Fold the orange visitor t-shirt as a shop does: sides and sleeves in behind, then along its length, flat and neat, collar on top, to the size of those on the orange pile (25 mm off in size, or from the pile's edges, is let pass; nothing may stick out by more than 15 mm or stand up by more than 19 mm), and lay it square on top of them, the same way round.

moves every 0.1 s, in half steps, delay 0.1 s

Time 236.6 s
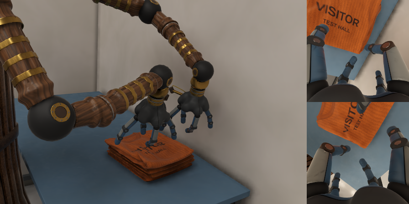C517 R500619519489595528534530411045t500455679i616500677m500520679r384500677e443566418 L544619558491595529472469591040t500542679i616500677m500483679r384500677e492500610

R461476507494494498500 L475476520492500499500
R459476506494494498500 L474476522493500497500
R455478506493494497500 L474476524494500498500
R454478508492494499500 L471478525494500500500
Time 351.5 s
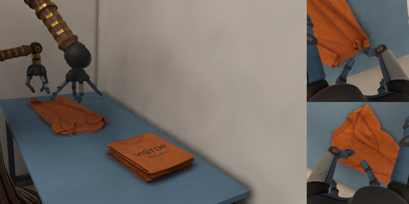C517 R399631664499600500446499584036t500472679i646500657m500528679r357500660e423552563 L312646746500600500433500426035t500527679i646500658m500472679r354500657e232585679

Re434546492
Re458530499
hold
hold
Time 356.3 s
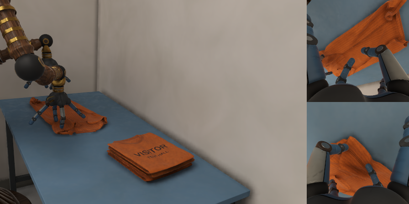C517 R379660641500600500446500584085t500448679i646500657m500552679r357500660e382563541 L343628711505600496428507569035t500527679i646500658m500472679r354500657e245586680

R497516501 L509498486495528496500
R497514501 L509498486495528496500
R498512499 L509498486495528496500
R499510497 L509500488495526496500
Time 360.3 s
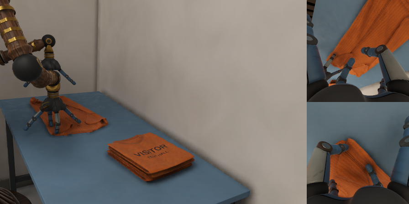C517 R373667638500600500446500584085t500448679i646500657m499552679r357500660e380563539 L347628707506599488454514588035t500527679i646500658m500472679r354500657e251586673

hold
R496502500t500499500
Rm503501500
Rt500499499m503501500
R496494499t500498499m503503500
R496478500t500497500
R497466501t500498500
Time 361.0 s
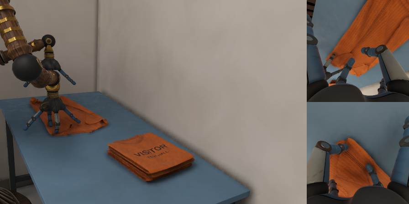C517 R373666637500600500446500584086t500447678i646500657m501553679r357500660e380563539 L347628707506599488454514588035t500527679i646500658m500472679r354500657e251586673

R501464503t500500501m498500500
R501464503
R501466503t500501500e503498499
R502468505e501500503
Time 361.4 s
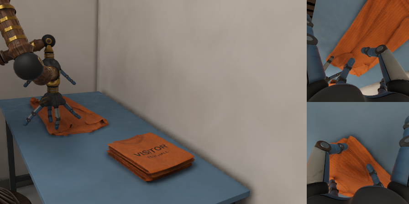C517 R373658638500600500446500584089t500446679i646500657m501554679r357500660e382561537 L347628707506599488454514588035t500527679i646500658m500472679r354500657e251586673

R503468508e504498506
R508466514498498499500e508498512
R514464520498496499500e513500518
R519466529500496500500e515502523
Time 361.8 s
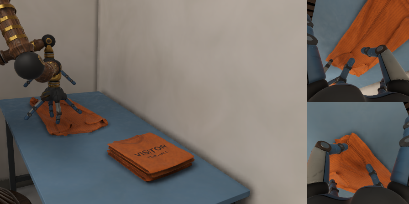C517 R375651640500600500445500584088t500446679i646500657m500554679r357500660e384561539 L347628706506599488454514588035t500527679i646500658m500472679r354500657e251586674

R523468535500496500500e515504529
R527470536500494500500e513504533
R529476537500494500500
R528484534501496498500
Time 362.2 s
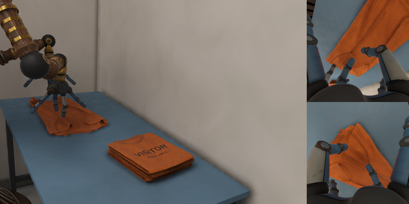C517 R381644648499600500442500581088t500446679i646500657m500554679r357500660e387561546 L347628707506599488454513588035t500527679i646500658m500472679r354500657e251586674

R525490531501496498500
R524496528501494498500
R522500527501494498500
R522504527500496500500
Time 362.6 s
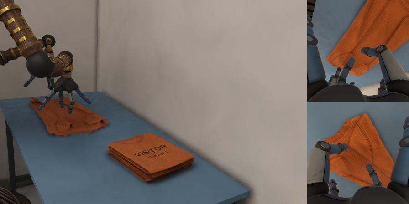C517 R387642654500600499439500579088t500446679i646500657m500554679r357500660e390561551 L347628707506599488454514588035t500527679i646500658m500472679r354500657e251586674

R524506528500496500500
R524510528503494499500
R522514527503494499500
R516512519
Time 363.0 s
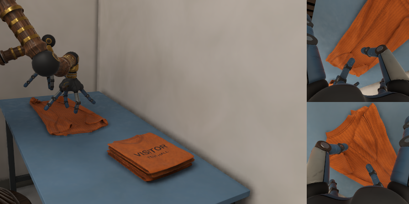C517 R392644660500600499436500577088t500446679i646500657m500554679r357500660e392561557 L347628707506599488454513588035t500527679i646500658m500472679r354500657e251586674

R505506508
R499500502501500498500
hold
hold
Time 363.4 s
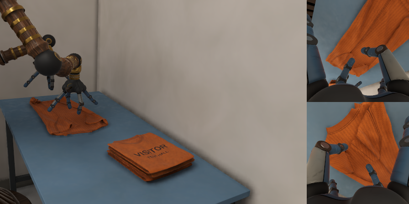C517 R395646663500600500435500576088t500446679i646500657m500554679r357500660e393561560 L347628707506599488454514588035t500527679i646500658m500472679r354500657e251586674

R497504501t500505500m500494500r497500498
R499512502t500511500m500489500
R499516502t500512500m500488500
R497516501t500512500m500488500
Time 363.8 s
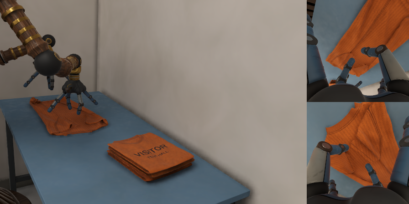C517 R395648663500600500435500576078t500452679i646500657m500549679r355500659e393562560 L347628707506599488454514588035t500527679i646500658m500472679r354500657e251586674

R497514501t500512500m500488500
R499514502t500512500m500488500
R499514502t500512500m500487500
R497514501t500504498i499500501m500493497r501500501
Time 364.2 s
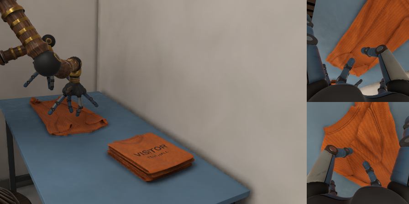C517 R395651664500600500435500576047t500468679i646500657m500534679r354500657e392562561 L347628707506599488454514588035t500527679i646500658m500472679r354500657e251586674

R497514501t500513494i494500505m500480491r506500505
R497516501t500501500i501500500m500499500r499500500
R497516501t500508497i498500502m500488495r502500502
R498514499t500515492i493500505m500479487r507500505
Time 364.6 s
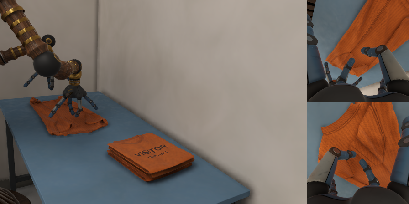C517 R395655664500600500435500576020t500479675i643500660m500519675r357500660e391563562 L347628707506599488454514588035t500527679i646500658m500472679r354500657e251586674

R498514499t500498501i501500499m500502501r499500499
R498516499t500501500i499500501m500498500r501500501
R497516501t500488507i506500495m500517510r494500495
R497516501
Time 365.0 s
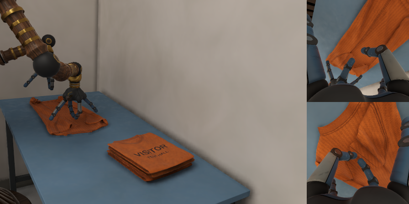C517 R395660664500600500435500576010t500483674i642500661m500513672r358500661e390564563 L347628707506599488454514588035t500527679i646500658m500472679r354500657e251586674

R498514499
R498514499
R498516499
R498516499
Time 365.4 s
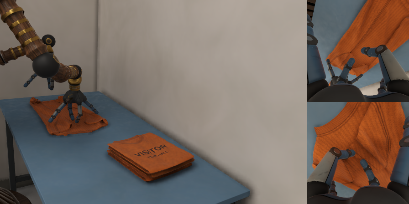C517 R395663664500600500435500576029t500475679i646500658m500524678r354500658e390565564 L347628707506599488454514588035t500527679i646500658m500472679r354500657e251586674

hold
hold
hold
R498500499
R498504499
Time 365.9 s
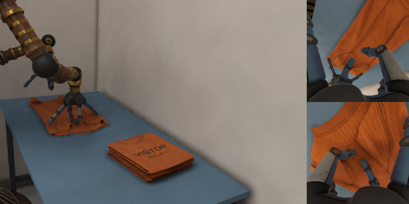C517 R395665664500600500435500576030t500475679i646500657m500524678r354500658e389565564 L347628707506599488454514588035t500527679i646500658m500472679r354500657e251586674

R497504501
R497504501
R498504499
R498504499
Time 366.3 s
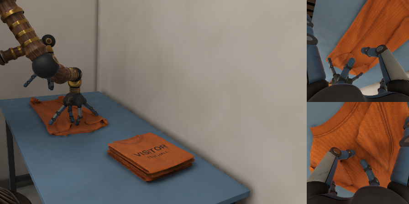C517 R396666664500600500435500576030t500475679i646500657m500524678r354500658e389565565 L347628707506599488454514588035t500527679i646500658m500472679r354500657e251586674

R498504499
R497504501
R497506501
Rm499501501
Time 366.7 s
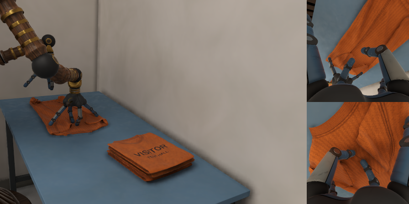C517 R396667664500600500435500576029t500476678i646500657m501524678r354500658e389565565 L347628707506599488454514588035t500527679i646500658m500472679r354500657e251586674

hold
R498504499t500499501
Rm499502501
hold
hold
Rt500498501m499502502
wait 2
Rt500498501m498503501
Rt500504500m499496500
R498504499
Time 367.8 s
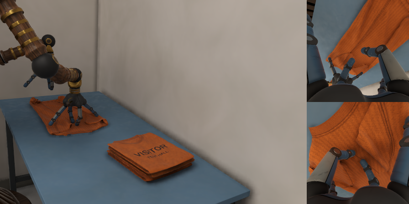C517 R396667664500600500435500576027t500477679i646500657m500523679r354500658e389566565 L347628707506599488454514588035t500527679i646500658m500472679r354500657e251586674

Rt500504500m500496500
Rt500504500m500496500
Rt500504501m500496501
Rt500504501m500496501
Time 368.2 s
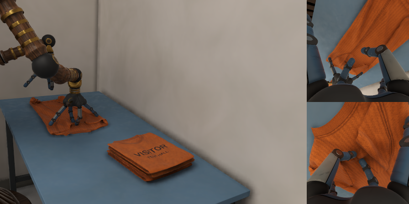C517 R396667664500600500435500576016t500482678i646500657m500518678r354500658e389566565 L347628707506599488454514588035t500527679i646500658m500472679r354500657e251586674

Rt500504500m500495500
Rt500505500m500495500
Rt500505500m500495500
Rt500505500m500499500
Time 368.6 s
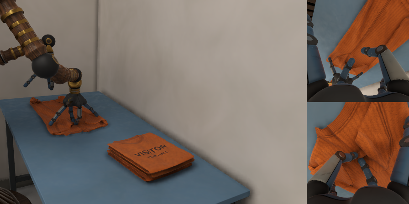C517 R396667664500600500435500576006t500487679i646500657m500513679r354500658e389566565 L347628707506599488454514588035t500527679i646500658m500472679r354500657e251586674

Rt500511494i497500503m500483491r503500503
R497504497t500521485i493500506m500468477r507500506
R496504499t500528478i492500506m500457465r508500506
Rt500528479i492500506m500459466r508500506
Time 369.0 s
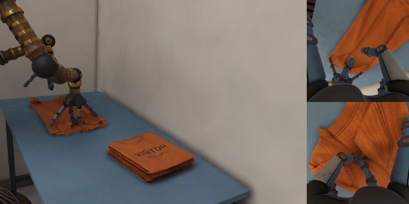C517 R396667664500600500435500576001t500490678i641500661m500511678r359500662e389566565 L347628707506599488454514588035t500527679i646500658m500472679r354500657e251586674

Ri492500506r508500506
R498504499i492500505r508500505
Ri492500505r508500505
Ri492500505r508500505
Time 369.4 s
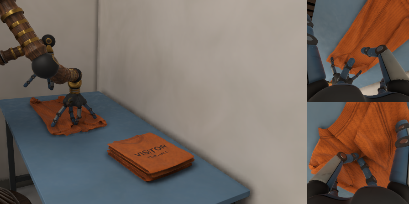C517 R396667664500600500435500576000t500490678i630500669m500510678r370500669e389566565 L347628707506599488454514588035t500527679i646500658m500472679r354500657e251586674

Ri492500505r508500505
Ri491500505r509500505
Ri491500504r508500504
Ri493500503r506500503
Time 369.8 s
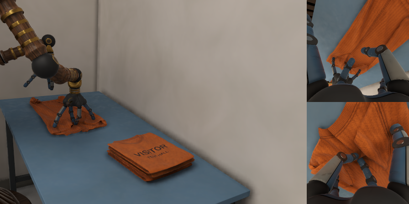C517 R396667664500600500435500576000t500491678i621500674m500510678r379500675e389566565 L347628707506599488454514588035t500527679i646500658m500472679r354500657e251586674

Rr504500502
hold
R498506499
hold
R498504499
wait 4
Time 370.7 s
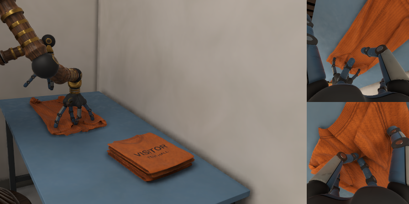C517 R396667664500600500435500576000t500490678i616500676m500510678r384500677e389566565 L347628707506599488454514588035t500527679i646500658m500472679r354500657e251586674

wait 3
R498496499
R500490500
R500486500
R500482500502500501500
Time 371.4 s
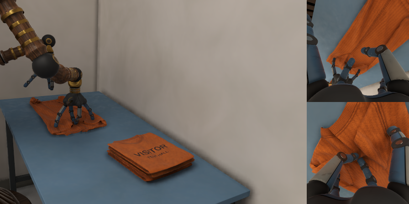C517 R396665664500600500435500576000t500490678i616500677m500510678r384500677e389565565 L347628707506599488454514588035t500527679i646500658m500472679r354500657e251586674

R500482500
R500482500
R501482503
R501482503
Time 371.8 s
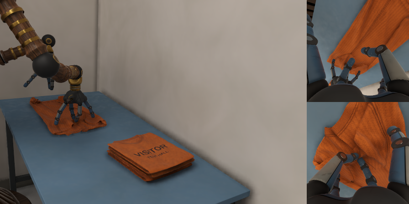C517 R396662665500600501435499576000t500490678i616500677m500510678r384500677e390564564 L347628707506599488454514588035t500527679i646500658m500472679r354500657e251586674

R502482501
R500484500
R498490499
hold
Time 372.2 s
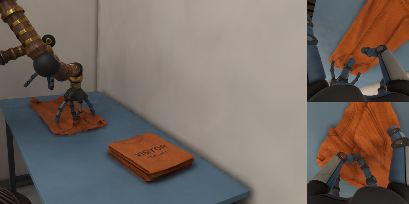C517 R397659665500600501435499576000t500490678i616500677m500510678r384500677e391564563 L347628707506599488454514588035t500527679i646500658m500472679r354500657e251586674

R498498499
R497498501
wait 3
R497502497
R495506496499500497500
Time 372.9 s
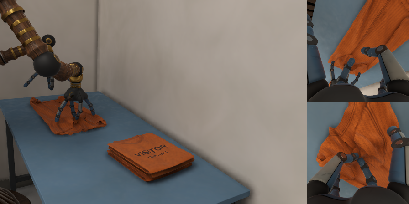C517 R397659665500600501435499576000t500490678i616500677m500510678r384500677e391564563 L347628707506599488454514588035t500527679i646500658m500472679r354500657e251586674

R495506496
R495506496
R498506495
R498506495
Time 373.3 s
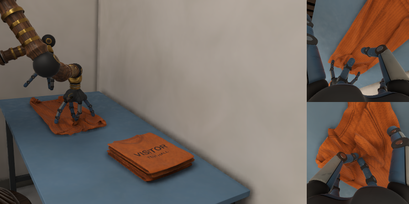C517 R396661664501600500435500576000t500490678i616500677m500510678r384500677e390564563 L347628707506599488454514588035t500527679i646500658m500472679r354500657e251586674

R497504497
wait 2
Rt500527480m500460468
Rt500517486i508500497m500472478r493500496
Rt500498496i517500491m500496493r483500491
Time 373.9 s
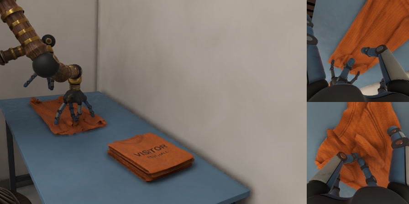C517 R396662663501600500435500576000t500490678i616500676m500510678r384500677e390564563 L347628707506599488454514588035t500527679i646500658m500472679r354500657e251586674

Rt500485500i522500487m500515500r478500486
Rt500483502i516500489m500519502
Rt500485503i513500490m500518504r485500489
Rt500495501i508500493m500508502r491500493
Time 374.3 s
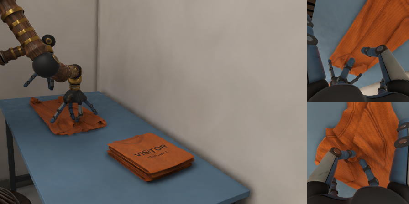C517 R396662663501600500435500576030t500475678i639500664m500524678r362500664e390564563 L347628707506599488454514588035t500527679i646500658m500472679r354500657e251586674

Rm500501501r494500495
Rt500501500
Ri504500496
hold
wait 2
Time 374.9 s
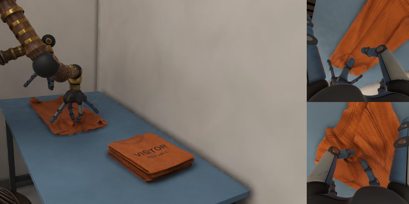C517 R396662663501600500435500576035t500472679i643500660m500527679r354500657e390564563 L347628707506599488454514588035t500527679i646500658m500472679r354500657e251586674

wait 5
R498482499t500495500m500505500
R498464499500498500500
R499460497500496500500
R499464497499494502500t500499500
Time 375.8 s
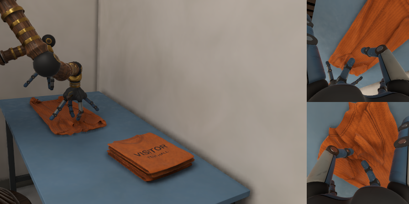C517 R396657663501600500434500575043t500468679i643500660m500531679r354500657e391563562 L347628707506599488454514588035t500527679i646500658m500472679r354500657e251586674

R499468497499494502500
R499472497500494500500
R500478496500492500500
R500484494498490499500
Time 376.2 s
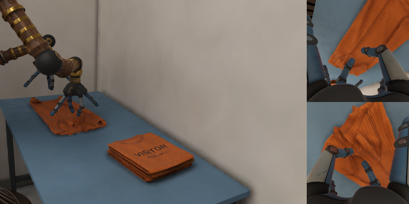C517 R397650663500600500430500572045t500468679i643500660m500532679r354500657e394561560 L347628707506599488454514588035t500527679i646500658m500472679r354500657e251586674

R504486491498486499500
R504486489500480500500
R504488484499476502500
R507490481499472502500
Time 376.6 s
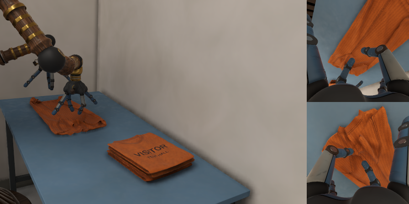C517 R398647660500600500422500562045t500468679i643500660m500532679r354500657e398557559 L347628707506599488454514588035t500527679i646500658m500472679r354500657e251586674

R508490479500468500500
R509490478500466500500
R509490478500466500500
R508492479500464500500
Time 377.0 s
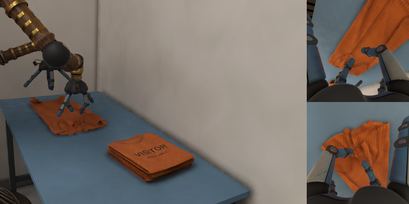C517 R400645656500600500408500540045t500468679i643500660m500532679r354500657e403551555 L347628707506599488454514588035t500527679i646500658m500472679r354500657e251586674

R506494479499464502500
R507494481499466502500
R505496482500468500500
R503496486500470500500
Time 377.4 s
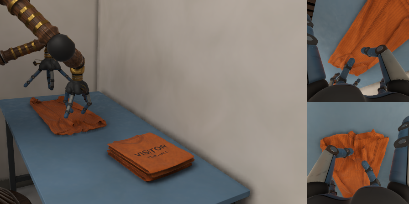C517 R402644651500600500401500511045t500468679i643500660m500532679r354500657e410542552 L347628707506599488454514588035t500527679i646500658m500472679r354500657e251586674

R502498488500472500500
R502500490500472500500
R501500492500474500500
R501502492500474500500
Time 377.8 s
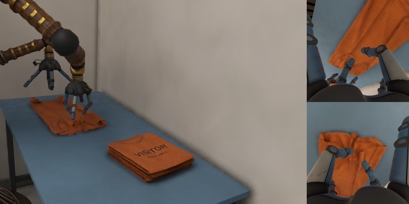C517 R403645649500600500400500491045t500468679i643500660m500532679r354500657e413538552 L347628707506599488454514588035t500527679i646500658m500472679r354500657e251586674

R502502490500474500500
R501504492500474500500
R501506492500474500500
R500506494500476500500e507490505
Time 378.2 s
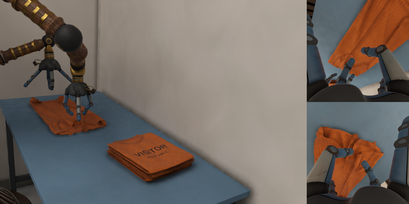C517 R404646647500600500404500470045t500468679i643500660m500532679r354500657e416533552 L347628707506599488454514588035t500527679i646500658m500472679r354500657e251586674

R500506494500476500500
R498508495500476500500
R498510495500476500500
R497510497500478500500
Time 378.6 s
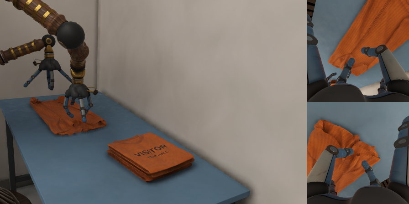C517 R404648645500600500412500453045t500468679i643500660m500532679r354500657e418531554 L347628707506599488454514588035t500527679i646500658m500472679r354500657e251586674

R496506499500488500500
hold
hold
R515496510t500503500i503500497m500497500 L500498472500486500500t500497500m500502500
